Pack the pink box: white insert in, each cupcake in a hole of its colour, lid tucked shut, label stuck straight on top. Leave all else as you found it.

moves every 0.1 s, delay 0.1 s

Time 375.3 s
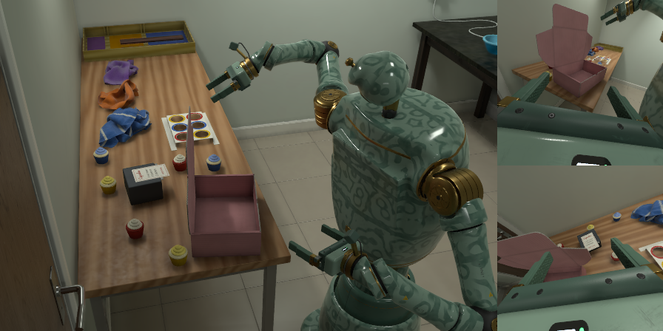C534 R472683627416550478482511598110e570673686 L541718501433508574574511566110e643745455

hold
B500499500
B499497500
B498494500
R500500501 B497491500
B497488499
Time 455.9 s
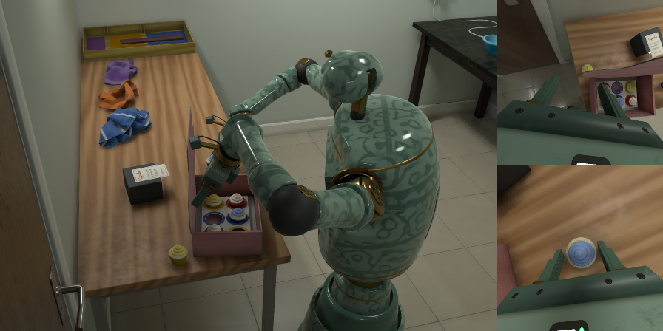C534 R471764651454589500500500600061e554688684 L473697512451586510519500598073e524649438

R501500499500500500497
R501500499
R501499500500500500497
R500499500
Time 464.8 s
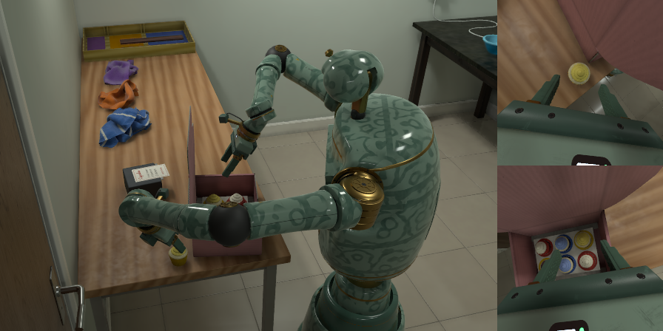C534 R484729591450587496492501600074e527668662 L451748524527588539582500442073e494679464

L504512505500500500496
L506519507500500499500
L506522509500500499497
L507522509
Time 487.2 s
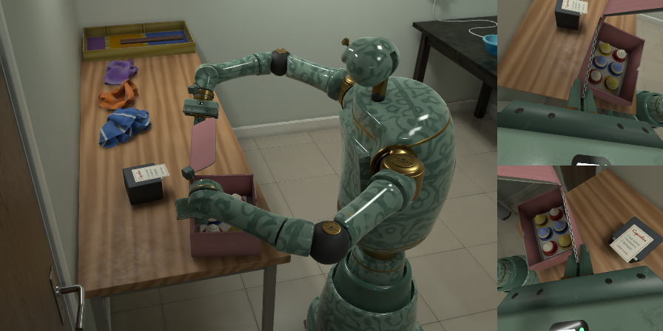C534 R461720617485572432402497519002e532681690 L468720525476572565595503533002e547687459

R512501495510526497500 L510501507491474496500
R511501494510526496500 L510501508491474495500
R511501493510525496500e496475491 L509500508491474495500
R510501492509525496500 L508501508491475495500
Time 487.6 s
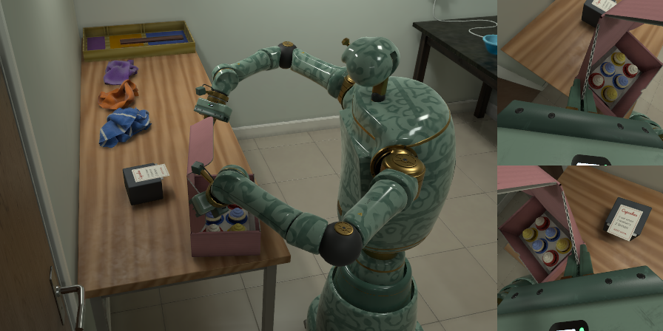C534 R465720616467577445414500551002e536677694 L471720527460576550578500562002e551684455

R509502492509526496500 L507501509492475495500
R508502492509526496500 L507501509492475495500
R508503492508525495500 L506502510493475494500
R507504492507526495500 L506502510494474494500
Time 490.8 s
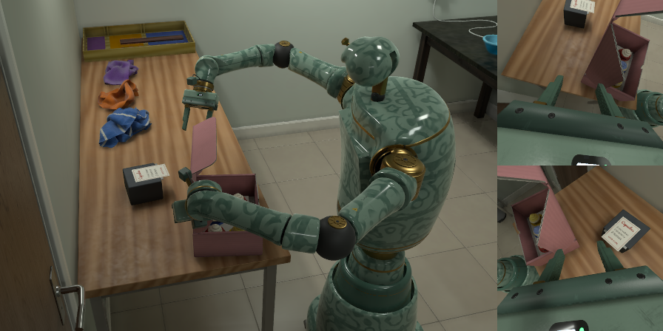C534 R458716625485573433402497519062e533675691 L465716516476572565595503531062e548682458

hold
hold
R501498495496496500500 L500498506504504500500
R502496488493491499500 L501497512507509500500
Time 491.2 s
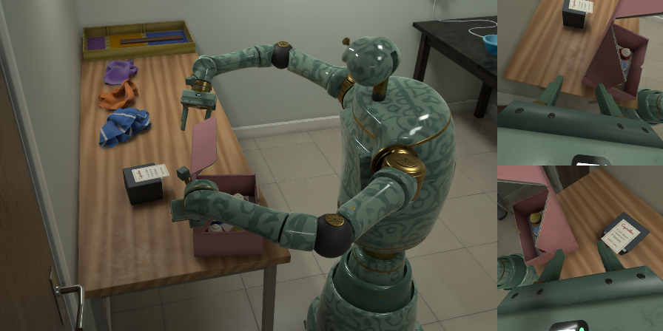C534 R458716624485573433402496518062e532676690 L465716517477572565595504530062e547682459

R505496480490486498500 L503496521510514499500
R509496474490482498500 L506495527510517499500
R513497471492481498500 L510497531508520500500
R515498471495480499500 L511498531506520501500
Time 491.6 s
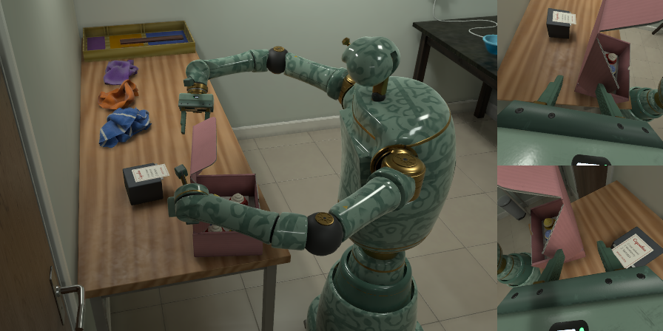C534 R460715617500564423400500500062e527679684 L466715524490564576599500512062e541685464

R518500470495478501500 L513500532505522501500
R519501472495478503500 L515501530505523503500
R522504478494480509500 L519504524505520510500
R525507486492484515500 L524507517506515516500e508508488
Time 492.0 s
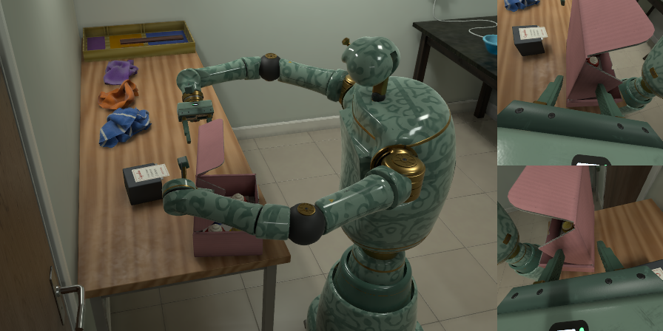C534 R466715605523558422405497470062e521681674 L471714537514558580598503481062e533686474

R528510493491488519500 L527510510507511520500
R527512496490492520500e518512530 L526513506507508521500
R525515499490494520500 L524515503507506521500
R524517500490494519500 L524517502507506520500
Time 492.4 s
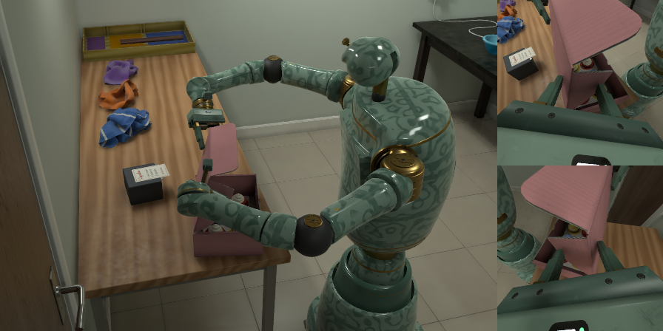C534 R476719601523555420416470455062e525685682 L481719542513554583589530466062e539691467

R524519501491494520500 L523519502507506521500
R522520501491494520500 L522521502506506521500
R519522501492494520500 L520523502506506520500
R516522501492494518500 L517523501505507519500
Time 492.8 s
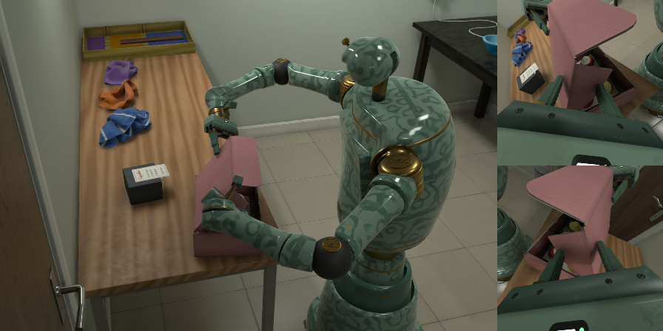C534 R486727602515549414433442454062e534693692 L490726543505549587572559463062e550699458

R512518500494495515500 L512519501504506515500
R509514500496496511500 L509514501503504511500
R505507499498498506500 L505508501501502506500
hold
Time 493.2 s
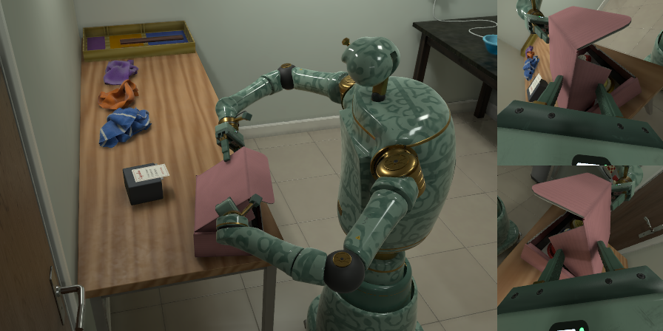C534 R491734602511545411451425456062e539699696 L495734543501544590554575463062e556705455

L501500500
hold
L501499500499500499508
L503498496495501498500
L506497492489503496512
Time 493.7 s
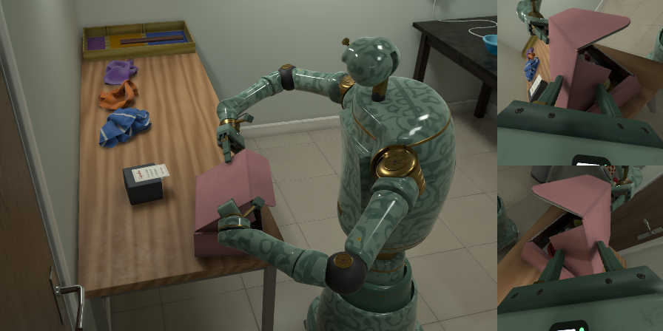C534 R491735602511545411452424456062e539700696 L496735543501544590552576462062e556705455

L509494488483504493500
L512492487480503488500
L514489490483499481500
L515488496489495476504
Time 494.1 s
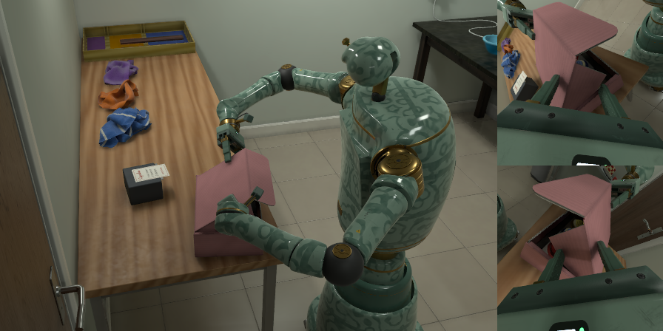C534 R491735602511544411452424456062e539700696 L499733539510562578558560445074e553697455

L515487500491493473500e489485507
L514486502492494473500
L514485503491495472500
R500499501 L513485503491495472500
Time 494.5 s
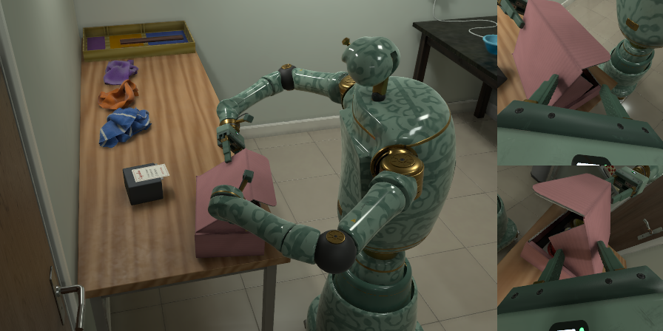C534 R491735602511545411452424456062e539699696 L505728538528566570578527444078e549691458

R499495509 L510485505490495473500
R498490518 L508486508489495475500
R495484528500501498500 L506487518486492482500
R491481534500504495500 L503489527483488490500
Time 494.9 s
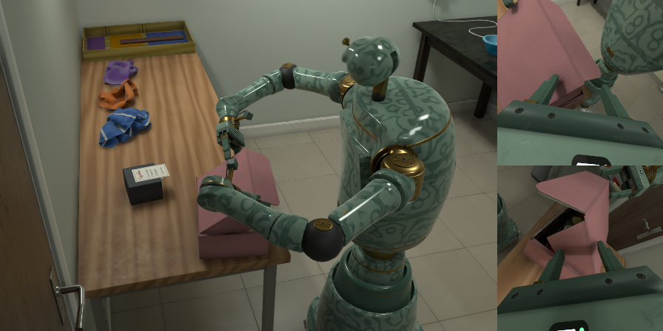C534 R491733605511545411452424456062e541699698 L509722540547561564585487450078e542688463

R482480533502510489500 L500491534481485498500
R475482528503516482460 L499494537480484503500
R472487517504519477460e495487498 L498496538479485507500e485475523
R474493508503521476460e493489496 L497498538480486509500e484472528
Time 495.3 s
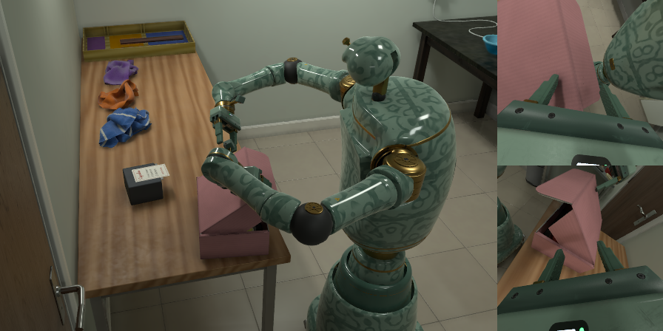C534 R484726618506545411436433462050e543694701 L509718553540573555592470473078e537682470

R478499497503522476478 L497498537482487509500
R482505490502522476500 L498498534484488509500
R484508484502522476500 L498498526487491507500
R485509483502522476500 L498499518491493505500
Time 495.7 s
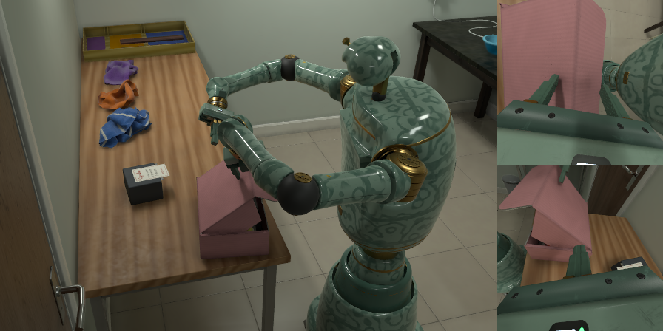C534 R475725619497548412411458480000e540691698 L508718566524588540597476496078e530671483

R485508482502522477500 L499499509
R485509482502522476500
R485509483502522476500
R486510484502522476500
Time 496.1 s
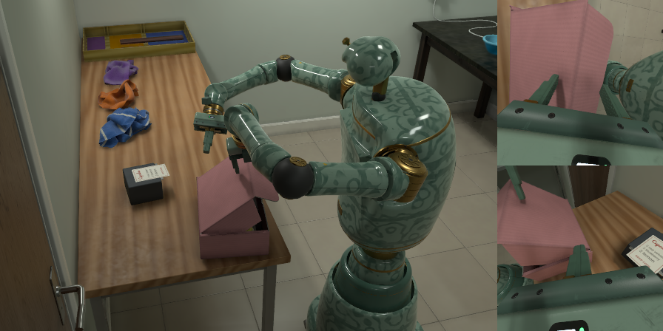C534 R468729611487554417401496513000e535690694 L507718573515594532598482506078e528667489

R486509484503522477500e484486483
R486509484503522476500e483484480
R486509483502522476500e482485477
R486510484502522476500
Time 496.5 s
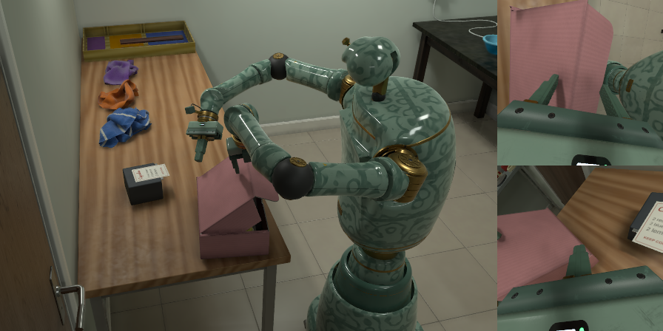C534 R461733605482563424414527543000e529685687 L507718573515593532598482506078e528667489

R487510484502522477500
R487510484502522476500
R487509484502522476500
R487510484503522476500
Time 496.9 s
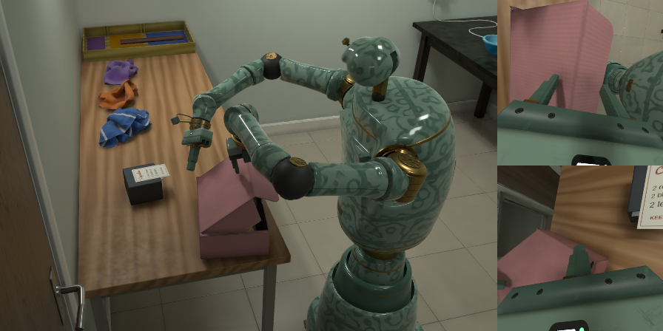C534 R456738598482570431445551566000e522680676 L507718573515593532598482506078e528667489

R488509484503522477500
R489510483502521477500
R494512478502517479500
R500515474502511482500
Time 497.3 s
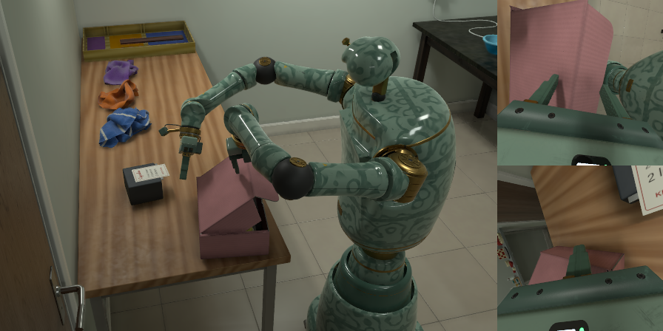C534 R450742591488578439487560579000e516679661 L507718573515593532598482506078e528667489

R508516472502502489500
R515516473501495495500
R516513477500493499500
R512509483500494500500
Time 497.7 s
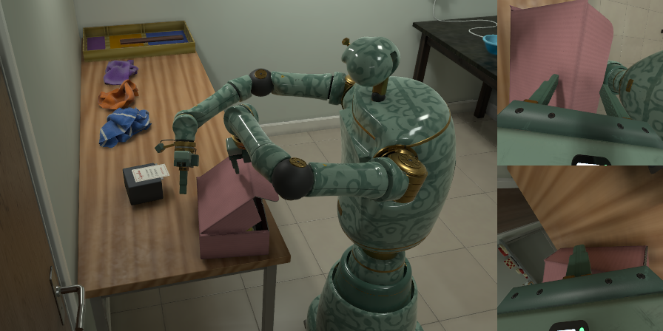C534 R453748580499581441503559581000e513683648 L507718573515593532598482506078e528667489

R507505491500496500500
hold
hold
R501499500
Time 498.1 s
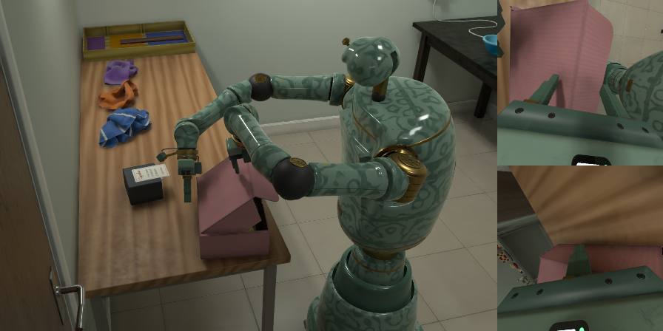C534 R456751575503581441498559581000e512685645 L507718573515593532598482506078e528667489

hold
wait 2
R501499499
hold
hold
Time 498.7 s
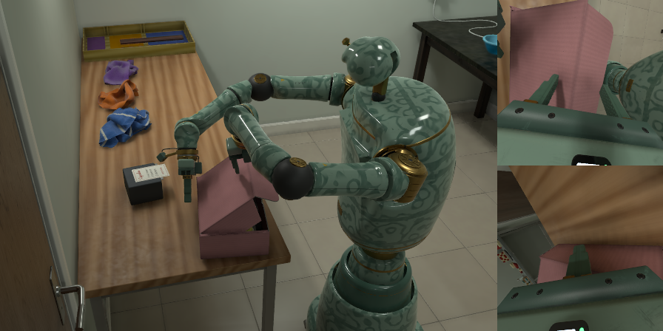C534 R456751575503581441498559581000e512685645 L507718573515593532598482506078e528667489

hold
R506499498500499501500 L502504500499499506500
R511499496 L504509499498498513500
R514499495 L504513499498497521500
